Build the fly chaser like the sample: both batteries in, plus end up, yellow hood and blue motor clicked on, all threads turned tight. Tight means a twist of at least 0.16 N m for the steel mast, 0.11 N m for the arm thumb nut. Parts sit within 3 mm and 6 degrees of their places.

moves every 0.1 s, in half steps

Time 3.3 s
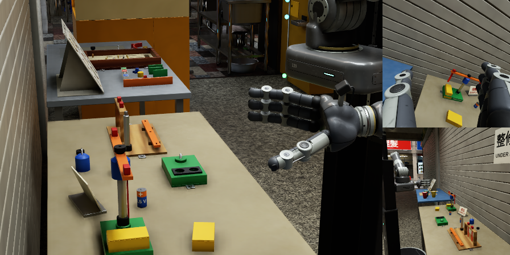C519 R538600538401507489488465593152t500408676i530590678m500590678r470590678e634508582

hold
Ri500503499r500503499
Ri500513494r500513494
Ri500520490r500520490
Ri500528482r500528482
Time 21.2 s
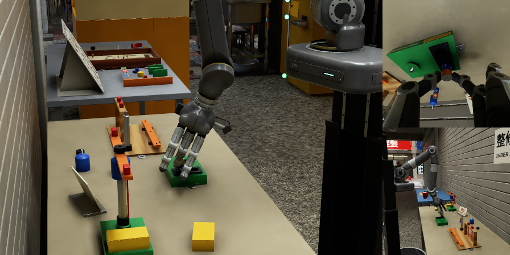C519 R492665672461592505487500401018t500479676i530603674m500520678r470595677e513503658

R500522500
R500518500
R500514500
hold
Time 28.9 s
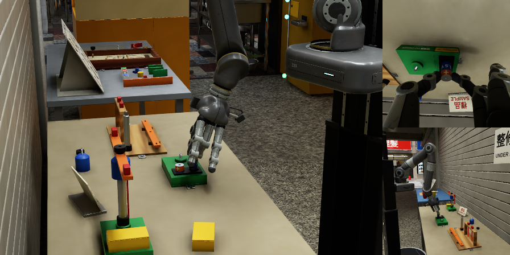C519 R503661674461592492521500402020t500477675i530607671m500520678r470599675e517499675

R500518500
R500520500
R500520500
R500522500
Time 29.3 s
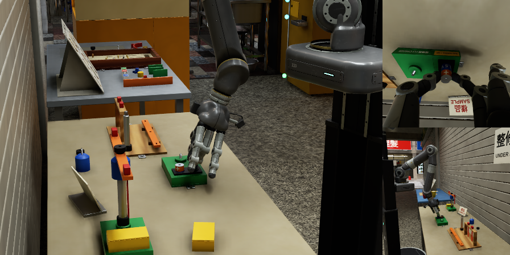C519 R503665674461592492521500402020t500477675i530607671m500520678r470599675e514504675

R500520500
R500514500
R500506500
R500502500
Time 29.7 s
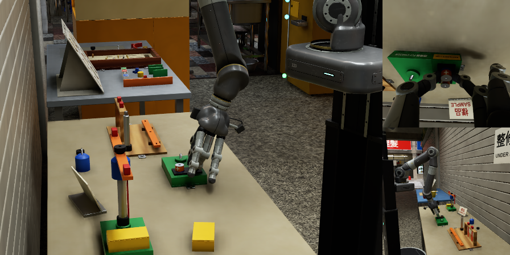C519 R502669674461592492521500402020t500477675i530607671m500520678r470599675e512508675

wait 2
R500502500t500507498m500489497
Rt500499500i500501500m500499500
Rt500498500m500501500
Rt500498500m500503500
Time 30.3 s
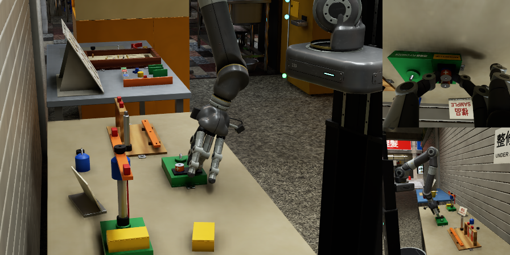C519 R502669674461592492521500402022t500475676i530607671m500521678r470599675e512508675

Rt500497500i500501500m500505500
R500502500t500493499i500505497m500510500r500507496
Rt500492500i500511492m500512501r500514491
Rt500494500i500511492m500512501r500519487
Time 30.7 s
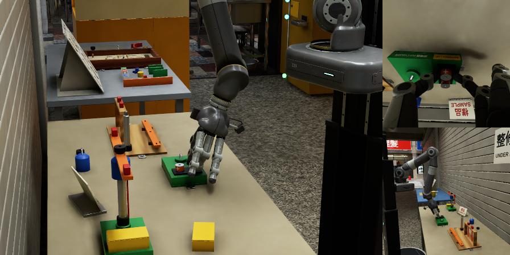C519 R502669674461592492521500402035t500470676i530612667m500528677r470605672e512508675

Rt500497500i500510491m500504500r500517487
R500496500t500496500i500509493m500503500r500512490
R500480500t500488500i500505496m500510500r500508494
R499460496500498500500t500480500i500508493m500519500
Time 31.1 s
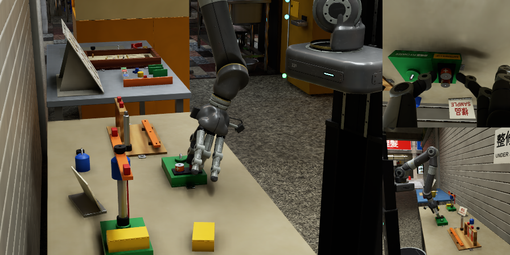C519 R502667674461592492521500402047t500464676i530620662m500535678r470622659e513506675

R487442476502488498500i500505496
R471440451503478495500i500503497
R461462424505468493500m500504500
R460486408505462493500
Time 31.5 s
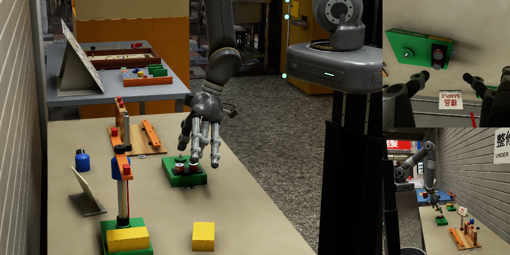C519 R498657667465593489532501405079t500448676i530624658m500551678r470624657e521493666

R464498399503460495500e502494451
R472502396503462495500e499500457
R480502396503462495500r500500499e499502459
R488500394501462496500e498504462
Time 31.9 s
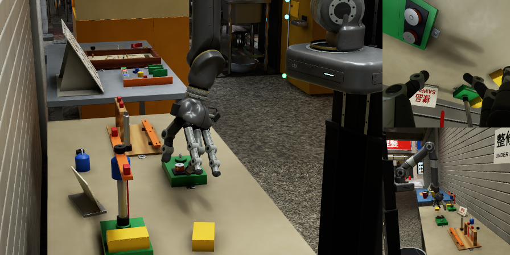C519 R491656641474595482562502422081t500447676i530624657m500551678r470624658e521493655

R495500393500462498500r500501499e497506466
R502502393498462498500e496508470
R510502396498462498500e495510475
R517502396498460498500
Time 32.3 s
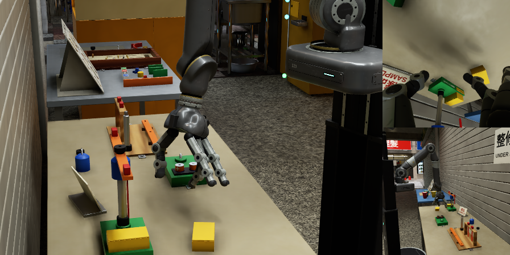C519 R491657617482595475582500443081t500447676i530624657m500551678r470625656e520494648

R525502396496460501500
R532502401494460501500
R540502401494458501500
R544506411494458501500
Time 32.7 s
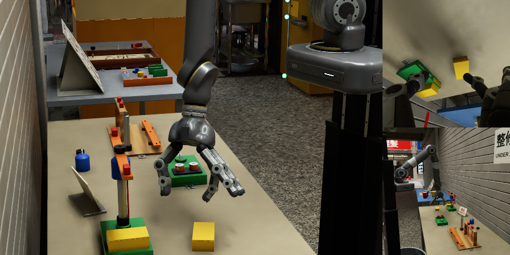C519 R499657595491594468596500472081t500447676i530624657m500551678r470625657e519497641

R543520425492462502500
R539538445492470502500
R523542466494482501500
R510536488
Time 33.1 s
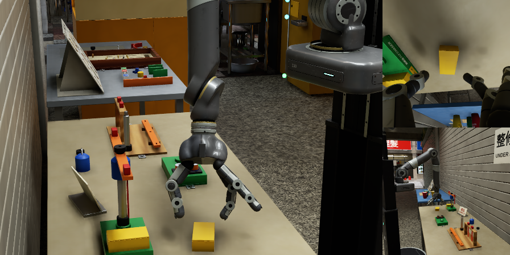C519 R507664581498593463600500495081t500447676i530624657m500551678r470625657e515505633

R502520500
hold
hold
hold
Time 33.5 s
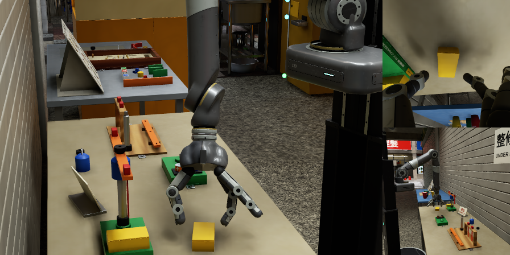C519 R507667581498593462600500495081t500447676i530624657m500551678r470625657e515507631

R502512502t500505500m500495500
R502526502
R502532500t500505500m500495500
R502534502t500505500m500495500
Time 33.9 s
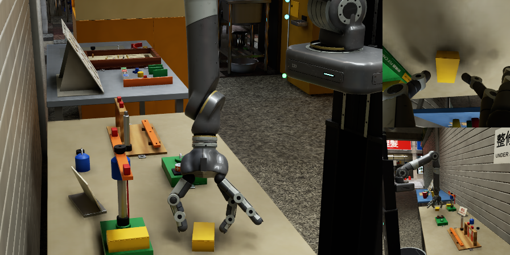C519 R507672582498593462600500495073t500451676i530624657m500547678r470625657e514511628

R502528502t500505500m500495500
R500522500t500505500m500495500
Rt500505500m500495500
Rt500505500m500495500
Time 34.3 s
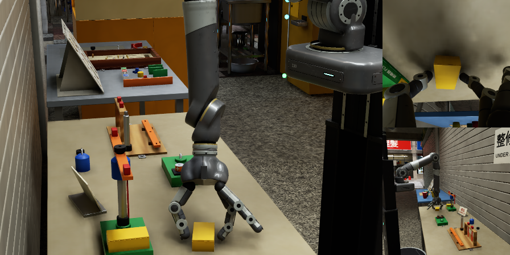C519 R507676582498593462600500495062t500456676i530624657m500541678r470625657e512515625

Rt500505500m500495500
Rt500505500m500495500
R500500500t500505500m500495500
Rt500505500m500495500
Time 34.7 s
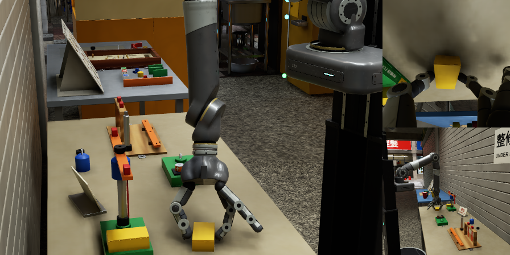C519 R507676582498593462600500495051t500461676i530624657m500536678r470625657e513515625

Rt500505500m500495500
Rt500505500m500495500
Rt500504499m500493498r500499501
Rt500513496i500494505m500479493r500494505
Rt500522493i500493506m500465487r500493506
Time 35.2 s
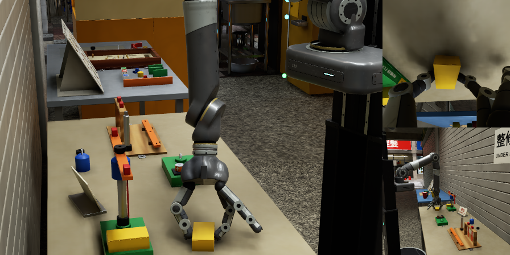C519 R507676582498593462600500495045t500464676i530622659m500533677r470622659e513515625

R500500500500498500500t500525492i500493506m500463486r500493506
Rt500525492i500492506m500462486r500492506
Ri500492506r500492506
R500496500t500525492i500492506r500492506
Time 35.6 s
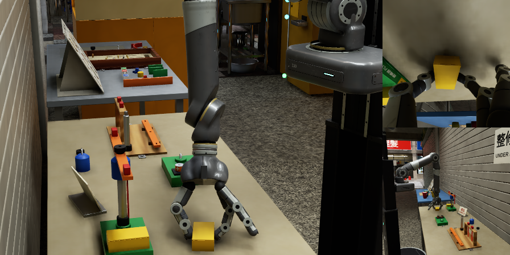C519 R507676582498593462600500496044t500465675i530613666m500532678r470613666e512515625

R500480502500502500500i500492505r500492505
R498462511502506500500i500492505r500492505
R491450537504514499500i500492505r500492505
R485448563505526497500i500492505r500492505
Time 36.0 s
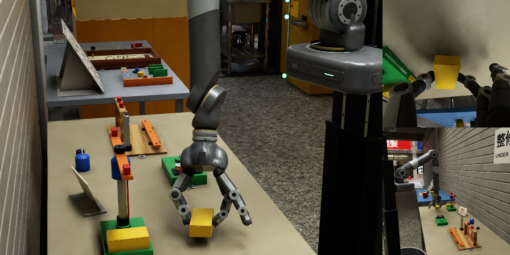C519 R506667587495593464599500487044t500465675i530604672m500532678r470604672e515507629

R483460583505536497500
R482476596505540497500
R482482598505540497500e507474541
R483484600506542499500e507476541
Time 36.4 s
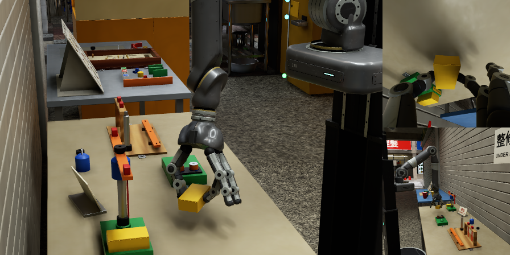C519 R502661608488595471591499458044t500465675i530599675m500532678r470599675e518499638

R483484602504542499500e510478537
R486484599502540500500e510480537
R489484601502540502500e510480539
R491484602502542502500e509482541
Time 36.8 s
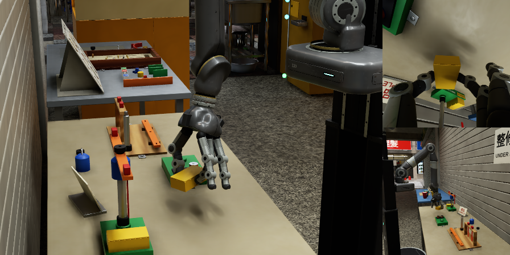C519 R499658631479595477573500431044t500465675i530599675m500532678r470599675e520494647

R491484602500542502500e510484545
R493484602501540504500e509486549
R497484601501540504500e511488553
R497486601499542504500e512490555
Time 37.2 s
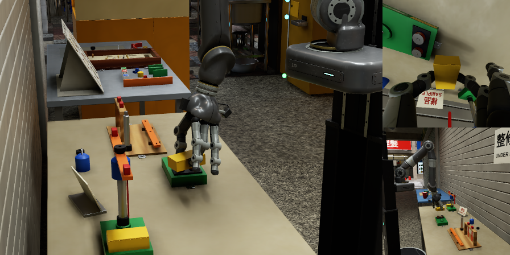C519 R497654654471594485547501412044t500465675i530599675m500532678r470599675e522491659

R499492602497542505500e508498558
R500500596495540507500e500508557
R501530569497528507500e474536542
R503556540498516502500
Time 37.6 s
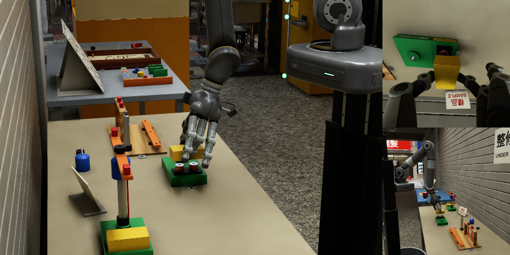C519 R498658672464593491523500403044t500465675i530599675m500532678r470599675e521493672

R499556516500508500500
R501540504
R502520500
hold
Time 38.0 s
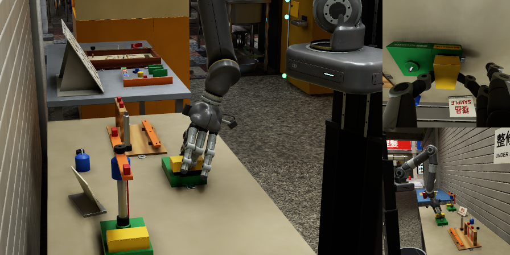C519 R498666673463593492521500402044t500465675i530599675m500532678r470599675e514503673

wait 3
R500500498
hold
R500504500
R500508500
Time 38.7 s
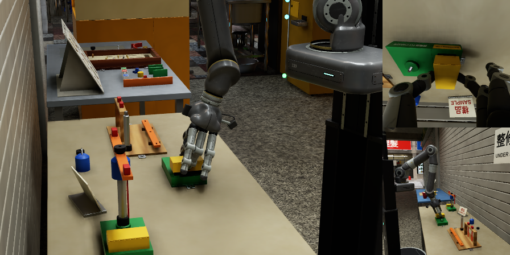C519 R497666673464593492521500402044t500465675i530599675m500532678r470599675e514503673

R500510500
R500508500
R500506500
hold
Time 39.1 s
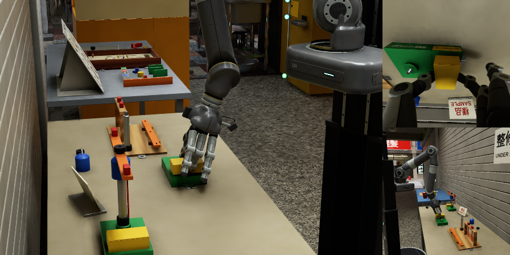C519 R498667673463593492521500402043t500465675i530599675m500532678r470599675e513505673

R500500500
hold
hold
hold
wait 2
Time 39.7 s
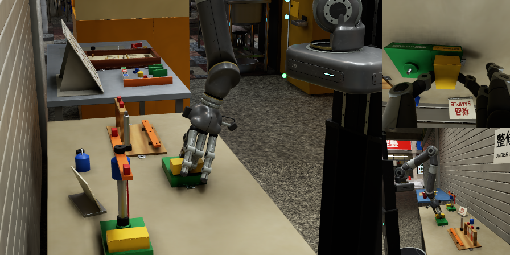C519 R498667673464593492521500402043t500465675i530599675m500532678r470599675e513505673

R498496500
R498494500
R500492500
R500492500
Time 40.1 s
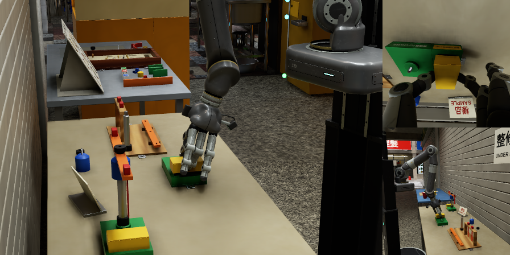C519 R497666673463593492521500402043t500465675i530599675m500532678r470599675e514504673

R500494500
hold
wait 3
R502500500
R502504502
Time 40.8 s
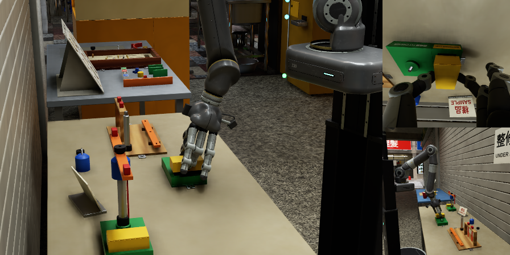C519 R498666673464593492521500402043t500465675i530599675m500532678r470599675e514503673

R502506502
R500508500
R500510500
R500508500
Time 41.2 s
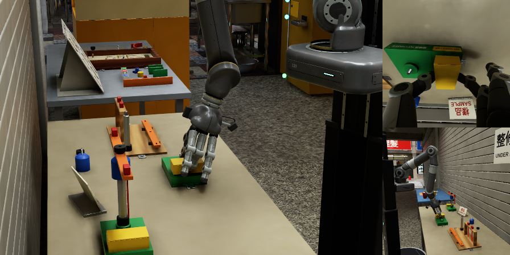C519 R498667673463593492521500402043t500466675i530599675m500532678r470599675e513505673

R500500500
hold
hold
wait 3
R498496500
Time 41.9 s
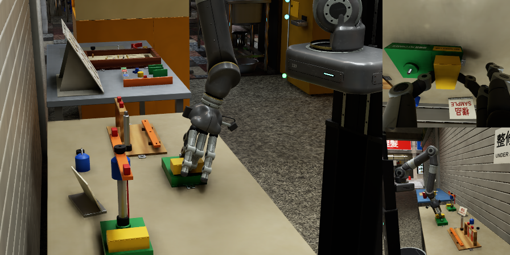C519 R498667673464593492521500402043t500466675i530599675m500532678r470599675e513505673

R498492500
R500490500
R502492500
R500496500
